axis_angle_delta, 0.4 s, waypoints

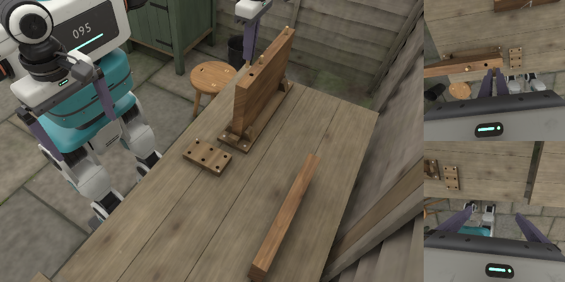R 310 -160 1123, 0 0 -100, 0 -100 0, 128. L 419 327 1098, 0 0 -100, 9 -100 1, 11. Base. Camera 762 -316 1596, -37 50 -78, 80 60 0

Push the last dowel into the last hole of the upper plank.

right position: 0.0 0.0 0.0
left position: 0.6 3.4 -1.3; rotation: 0.99 -0.11 0.06 0.5; gripper: 0.0
